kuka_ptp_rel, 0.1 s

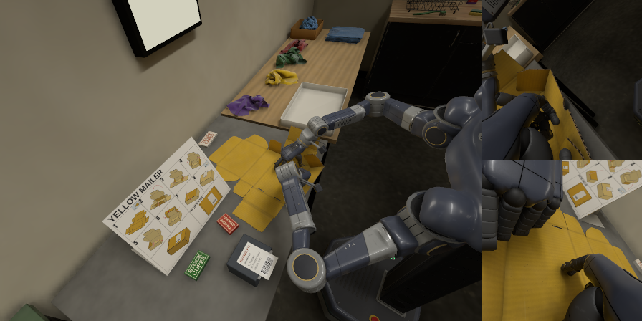R joints 31 77 -92 84 77 -47 0, 541 -16 14, 3 3 -100, 59 81 4, 96, tips 15 -13 123, 24 106 124, 6 107 125, -10 40 66, -21 39 60. L joints 46 75 -87 95 101 -68 -47, 434 82 37, 0 0 -100, 2 100 0, 22, tips 17 -21 106, 16 -74 108, 6 -44 74, -10 -40 66, -22 -39 60. Torso joints 477. Base. Camera 250 651 834, 46 -52 -72, -80 -59 -8

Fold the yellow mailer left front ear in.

R: GRIP(90.0)
R: SET_thumb({thumb_x 0.0, thumb_y -1.0, thumb_z -0.3})
L: PTP_REL {A1 -0.06, A2 -0.04, A3 0.03, A4 -0.21, A5 0.02, A6 -0.04, A7 -0.16}
L: GRIP(22.1)
